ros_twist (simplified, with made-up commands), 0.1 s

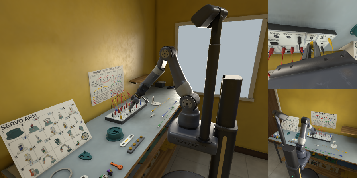R 537 11 91, 47 26 -84, -48 88 0, 11. Base. Camera -106 1036 606, 49 -83 -27, -87 -50 -3

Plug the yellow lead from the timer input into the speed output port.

twist: {linear: {x: 0.039, y: 0.013, z: -0.036}, angular: {x: 0.08, y: -0.20, z: 0.09}}
gripper: {position: 0.000}
cmd_vel: {linear: {x: 0.000, y: 0.000}, angular: {z: 0.00}}
